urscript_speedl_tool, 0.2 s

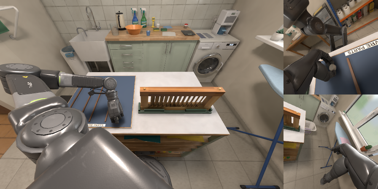R 541 218 -80, 0 100 0, 59 0 81, 96, tips 15 -12 123, 21 106 124, 4 106 125, -13 107 122, -28 104 102. L -167 539 276, 0 100 0, -25 0 97, 18, tips 16 -30 124, 24 -62 125, 6 -63 125, -10 -40 64, -21 -40 58. Base. Head 36 48. Camera 1412, -1 75 66, 100 1 0

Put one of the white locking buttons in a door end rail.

speedl(in_tool([0.000, 0.000, 0.000, 0.00, 0.00, 0.00]), a=5) # right
rq_move(0) # right
set_thumb([0.000, 0.000, 0.000]) # right
set_index([0.000, 0.000, 0.000]) # right
set_middle([0.000, 0.000, 0.000]) # right
set_ring([0.000, 0.000, 0.000]) # right
set_little([0.000, 0.000, 0.000]) # right
speedl(in_tool([-0.003, 0.001, -0.044, 0.00, 0.00, 0.00]), a=5) # left
rq_move(249) # left
set_thumb([0.000, 0.000, 0.000]) # left
set_index([-0.005, 0.009, -0.002]) # left
set_middle([0.000, 0.000, 0.000]) # left
set_ring([0.000, 0.000, -0.012]) # left
set_little([0.001, -0.001, -0.007]) # left
set_base([0.000, 0.000, 0.00])
set_head([0.00, 0.00])
